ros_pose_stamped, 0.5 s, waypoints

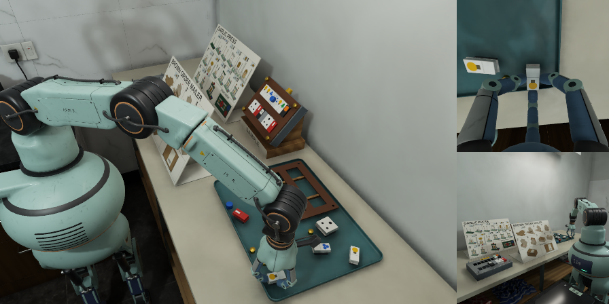R -481 -488 36, 1 0 -100, -81 58 -1, 26, tips 0 -20 147, 18 11 146, -18 10 147. Base. Camera -855 -244 792, 73 -25 -64, -32 -95 0
pose: {position: {x: -0.4811, y: -0.4878, z: 0.0365}, orientation: {x: -0.457, y: 0.889, z: -0.002, w: 0.003}}
gripper: {position: 0.0256}
thumb: {thumb_x: 0.0000, thumb_y: -0.0205, thumb_z: 0.1468}
index: {index_x: 0.0181, index_y: 0.0108, index_z: 0.1464}
middle: {middle_x: -0.0181, middle_y: 0.0103, middle_z: 0.1467}
base: {forward: 0.0000, left: 0.0000, turn_left: 0.000}

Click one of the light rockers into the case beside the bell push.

pose: {position: {x: -0.4812, y: -0.4876, z: 0.0354}, orientation: {x: -0.457, y: 0.889, z: -0.002, w: 0.003}}
gripper: {position: 0.0064}
thumb: {thumb_x: 0.0000, thumb_y: -0.0073, thumb_z: 0.1405}
index: {index_x: 0.0034, index_y: 0.0019, index_z: 0.1384}
middle: {middle_x: -0.0027, middle_y: 0.0015, middle_z: 0.1387}
base: {forward: 0.0002, left: -0.0002, turn_left: 0.000}
